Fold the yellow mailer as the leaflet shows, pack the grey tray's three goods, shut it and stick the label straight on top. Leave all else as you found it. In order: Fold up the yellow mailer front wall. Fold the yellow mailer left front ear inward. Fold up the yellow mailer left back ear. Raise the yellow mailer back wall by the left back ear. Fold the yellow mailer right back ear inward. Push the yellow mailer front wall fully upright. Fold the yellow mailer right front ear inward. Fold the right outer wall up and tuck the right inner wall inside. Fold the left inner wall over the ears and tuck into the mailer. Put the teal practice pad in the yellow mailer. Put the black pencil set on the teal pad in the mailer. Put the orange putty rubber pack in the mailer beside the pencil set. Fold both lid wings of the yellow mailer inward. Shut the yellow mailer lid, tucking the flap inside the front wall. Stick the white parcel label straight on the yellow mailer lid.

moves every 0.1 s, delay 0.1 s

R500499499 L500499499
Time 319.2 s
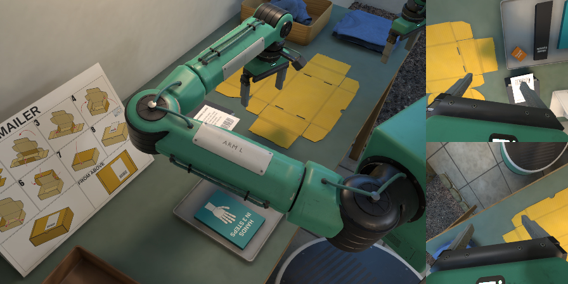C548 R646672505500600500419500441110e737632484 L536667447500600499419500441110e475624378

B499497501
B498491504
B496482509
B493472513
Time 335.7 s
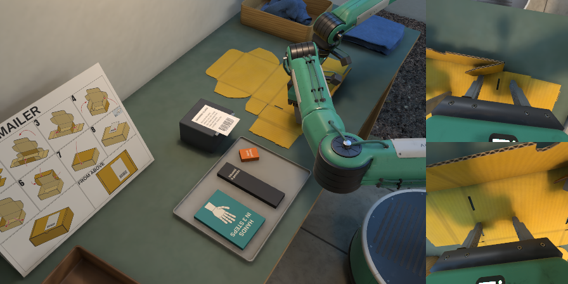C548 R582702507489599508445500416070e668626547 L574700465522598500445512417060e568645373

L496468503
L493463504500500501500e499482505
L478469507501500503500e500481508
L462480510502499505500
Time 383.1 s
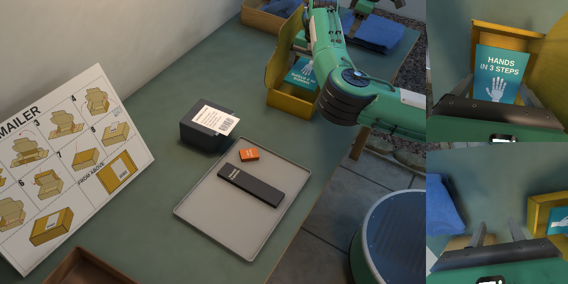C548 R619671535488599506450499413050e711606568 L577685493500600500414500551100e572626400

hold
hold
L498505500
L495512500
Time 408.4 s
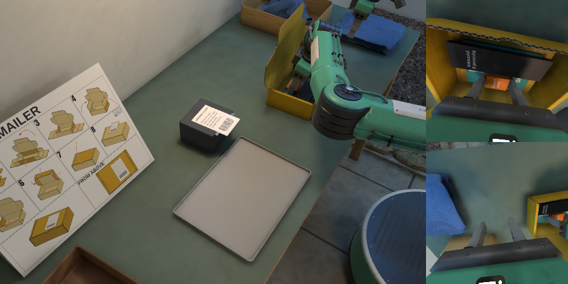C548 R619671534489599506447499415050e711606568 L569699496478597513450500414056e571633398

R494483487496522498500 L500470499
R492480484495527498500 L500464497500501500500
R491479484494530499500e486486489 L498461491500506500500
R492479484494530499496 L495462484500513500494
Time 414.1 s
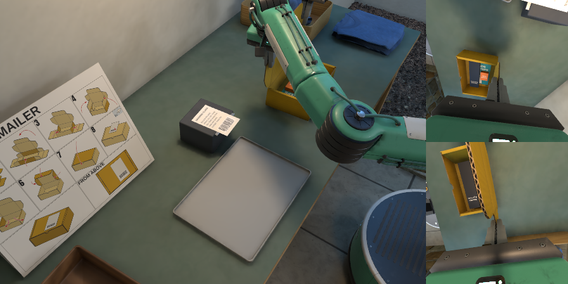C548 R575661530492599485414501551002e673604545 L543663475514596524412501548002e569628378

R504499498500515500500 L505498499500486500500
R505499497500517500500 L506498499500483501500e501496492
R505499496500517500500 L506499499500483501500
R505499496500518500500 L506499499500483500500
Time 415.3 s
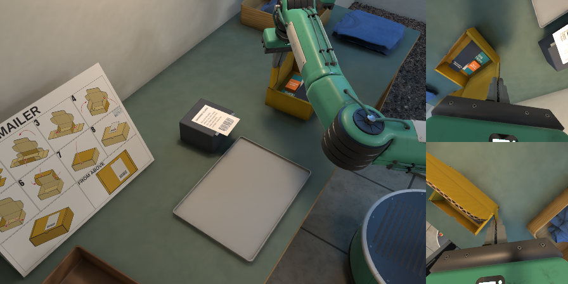C548 R578661526483598495473500596002e680594544 L548663475493596526403500475002e570624370

R502499495500517500500 L505498502500483500500
R502499495500517500500 L505498502500483500500
R502499495500517500500 L506498502500483500500
R501499495500517500500 L506499502500483500500e501494506
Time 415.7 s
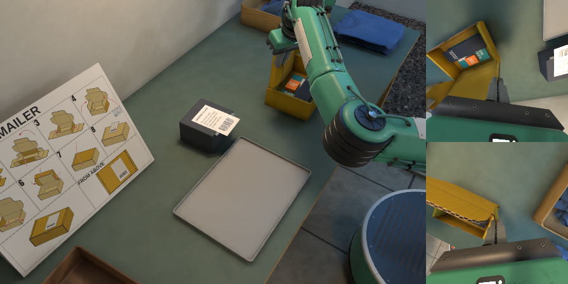C548 R578661524482598499495500600002e680591542 L550663475487596524411500454002e570623371

R501500495500517500500 L506499502500483501500
R501500495500517501500 L506499503501483501500
R502500494501517501500e497497494 L506499503502483502500
R503500494501517503500e498499498 L507500502502484503500
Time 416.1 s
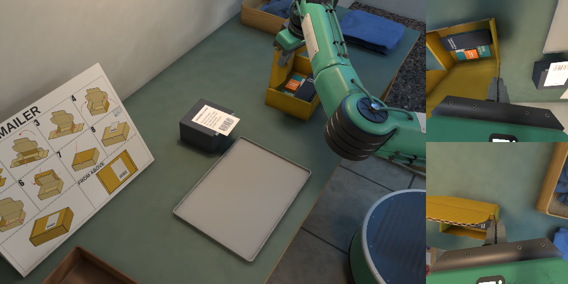C548 R578661522481598505524499597002e679587537 L552663476479596520428499431002e570620373

R504501493502516504500 L508500501503484504500
R505501492502516506500 L510500501505484505500
R506502492503515507500e503492495 L511501500506485506500
R508503491503513509500e505495501 L512502498507487508500
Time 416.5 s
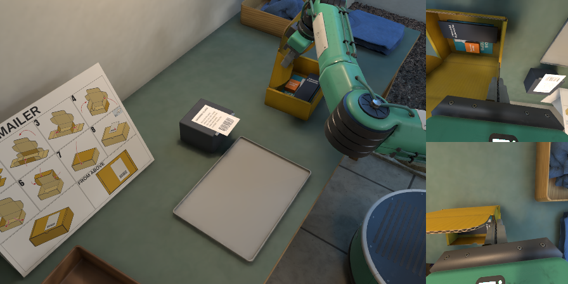C548 R580662519476596513545499590002e680583535 L555663477469593520445499417002e571619374

R509504491504511511500e507496503 L513503497507490509500
R510505492505508512500e507497504 L512504497508493510500
R510506492505505512500e507499505 L512505496508495511500
R510507493505502512500e506501506 L511506496507497512500
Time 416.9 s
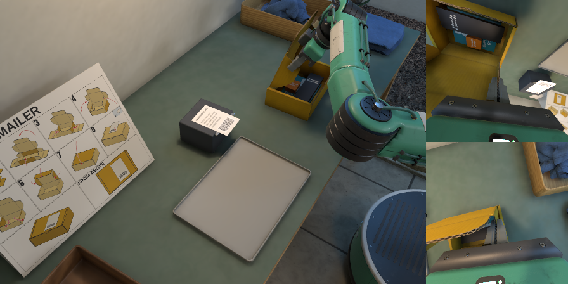C548 R584664516461589525558502582002e685579536 L560666475452584525458503409002e571619370

R510508494506500511500e504503507 L511506496507499512500
R510508494507499511500e502506509 L510507495507501512500
R510508494507499511500e501511511 L510507495506502513500
R509509494507499511500e499514512 L509508496506502513500
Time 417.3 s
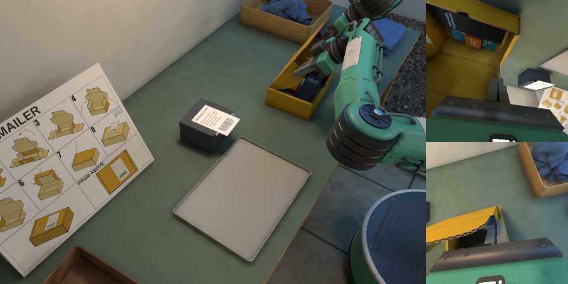C548 R587667514447577534557504582002e687581539 L564669473438571533458504410002e570621367

R509510495507499512500 L508509496507501513500
R508510495507499512500 L508509496507501513500e499509502
R508511495507499511500 L508510496506501513500
R507511496507498511500 L508510497506501513500
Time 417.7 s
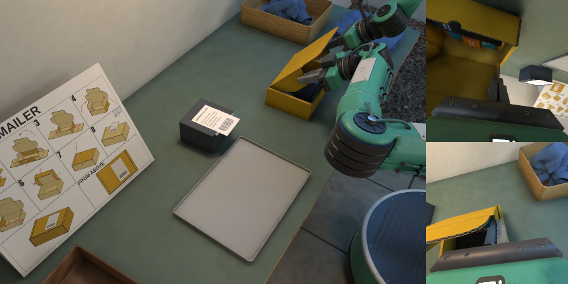C548 R590671512435564540556505583002e686584541 L566673471427557539456505410002e570624366

R507512497508498511500 L507510497506501513500
R506512497508498511500e484514498 L506510498505502513500
R506512497508499511500 L505511498505502513500
R505512497508499511500 L505512498506501513500
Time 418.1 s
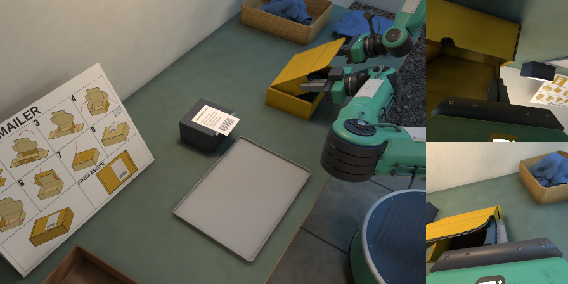C548 R593677511424545546554504584002e678590540 L569678470418536545453504412002e569632369

R504512497507499511500 L505511498506500512500e498517509
R503509498505499508500 L504508499504500509500e499511509
R502505498503500505500 L503504500503500506500
hold
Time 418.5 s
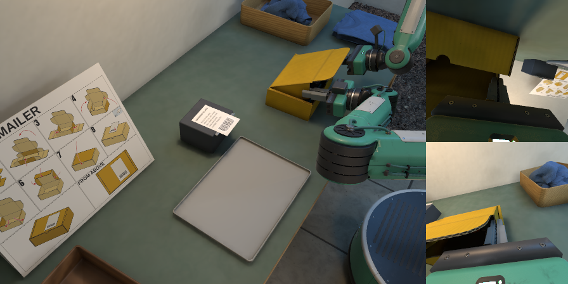C548 R594680510419532549552504585002e673596539 L570682469415522547453505412002e568637371

L502500501
R501500499500499500500
L501499501499501501500
hold
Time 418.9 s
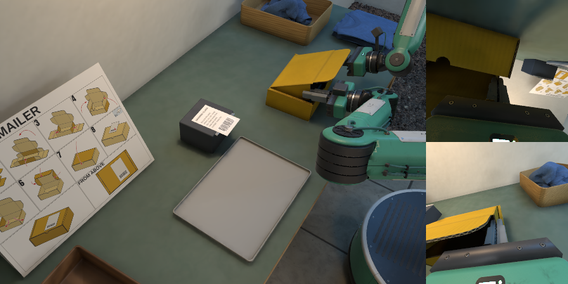C548 R594681510418530549553505585002e672597539 L570683469414521547453505412002e568638372

hold
R501499499500500500512 L501499501500500500512
hold
hold
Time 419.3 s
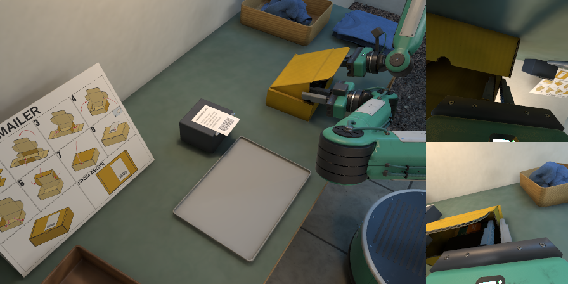C548 R594681510418530549553505585014e672598539 L570683469414521547453505412014e568638372

hold
hold
hold
hold
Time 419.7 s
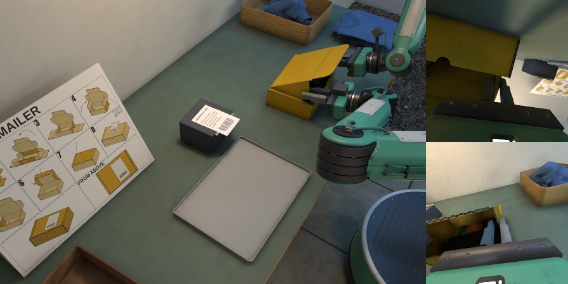C548 R594681510418531549552505585014e672598539 L570683469414521547452505412014e568638372

hold
R501499500501500499500
R504498499501499498500e500496497 L503498498498501501500
R507497499502498498500e503493499 L505497495497502501500
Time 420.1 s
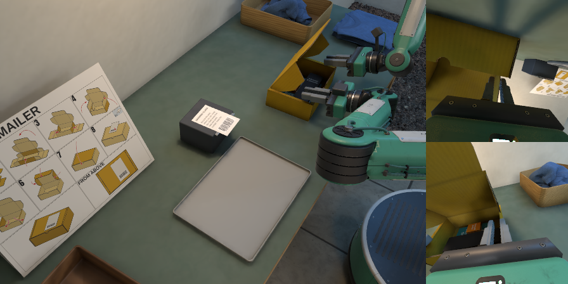C548 R594681510418531549552503585014e672597539 L570683469415521548452504412014e568638372

R512493506502498498500 L502495488497502501500
R516489515501499497506e523492517 L496494481496501499508
R516479519498499494500e539491529 L489492477495502493500
R514469518495500490516e550488532 L485492477494502486510
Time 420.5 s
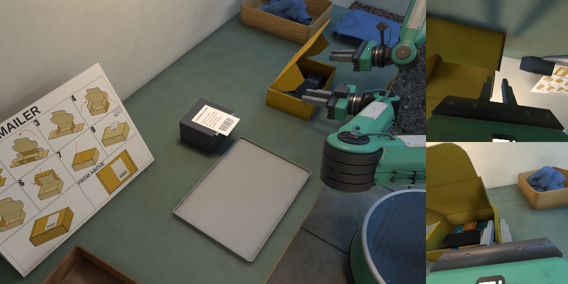C548 R599678514419534548551500586020e678594542 L569681463416525548450500413022e569636365

R511459512491500484500e554483526 L486492482492503480500
R509453504489500480511e550473511 L490493488490503476511
R507450499487500478500 L492495492490503475500
R506451496487500478509 L494498493490503475510
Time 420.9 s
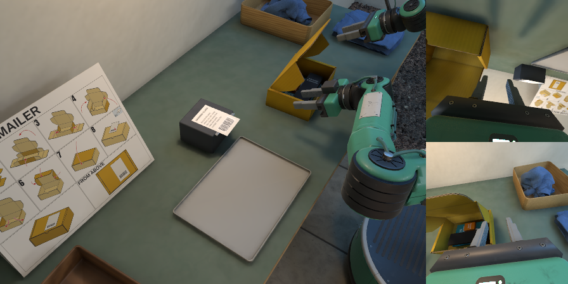C548 R604660518431559541551499586042e700585552 L564678456430554547447505415043e573627346

R498456493486500477500 L494501495491504474500e507485489
R489464489486500475500 L494503497491504474509e505485497
R476475483485500475500 L495506499490503474500
R466484479485500475507 L496510500490503474509
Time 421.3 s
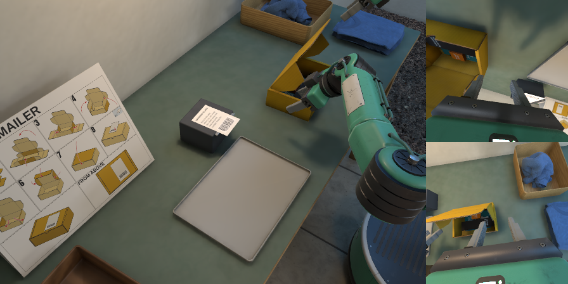C548 R601642514456586526551499586051e705576547 L560679454458581541447514417062e577620340

R461489476486500475500 L496511501490503475500
R461491475487500476500 L496513502490504475509
R463496475488500481500 L497512503490504475500
R466505477491500487500 L498511503491503476500
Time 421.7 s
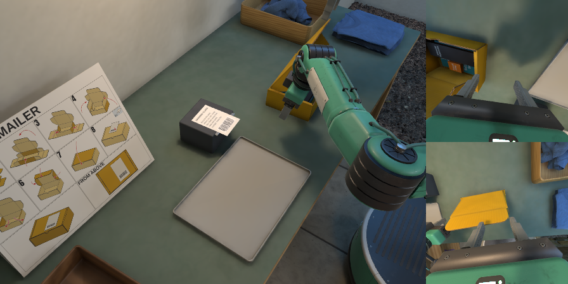C548 R584637503491599506550499587058e680583535 L558684455494596529449522417080e575620347

R470515479496501493500 L500506502495502485500
R477519482499501498503
R488512489
hold
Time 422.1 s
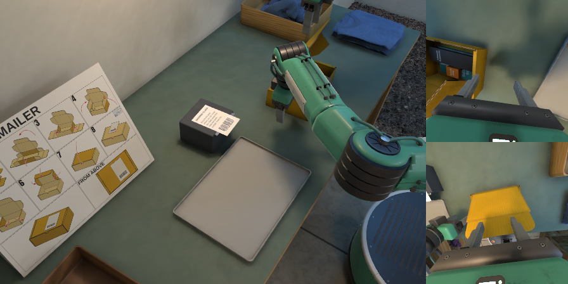C548 R571644494501600500550500586061e661594520 L557687455513597523451526416080e572623353

R501500501
L501499501
hold
hold
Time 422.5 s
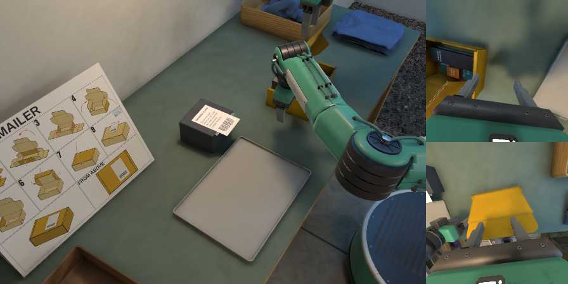C548 R571644494500600500550500586061e661594520 L557687455512597522451526416080e572623353

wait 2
R502499501
hold
R502498501
hold
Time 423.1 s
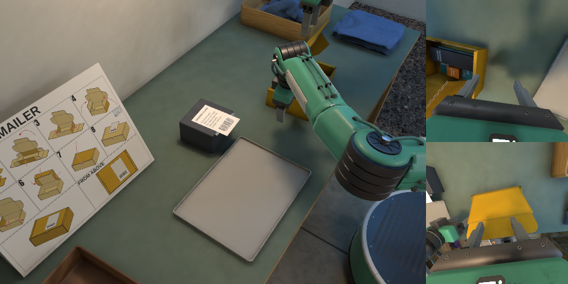C548 R571644494500600500550500586061e661594521 L557687455512597523451526416080e572623353

R502499501
hold
hold
R502499500 L503500504
L506502507e498498510
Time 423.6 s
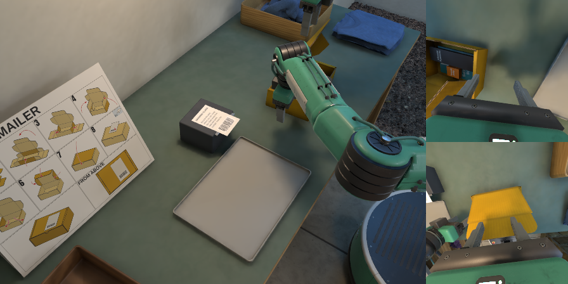C548 R571644494500600500551500586061e661594521 L557687456512597523451526416080e572623354

L507505509
L506508508
L505512505
L503512502
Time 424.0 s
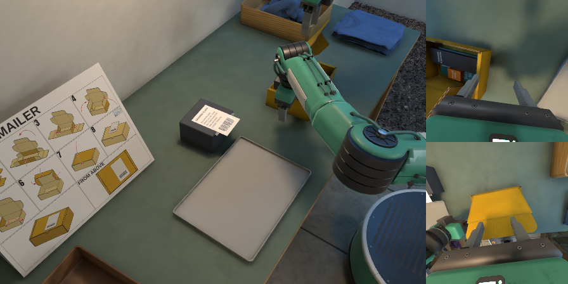C548 R571644494500600500551500586061e661594521 L559690459512597522451526416080e572623356

L502512500
L501516499
L501517499
hold
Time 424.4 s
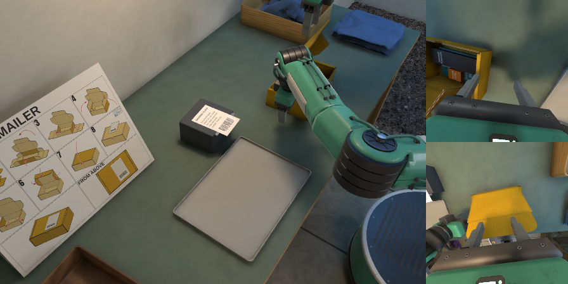C548 R572644494500600500550500586061e661594521 L559691459513596526452529417081e571625356

L501516499495500501500
hold
R501500500
R506503497
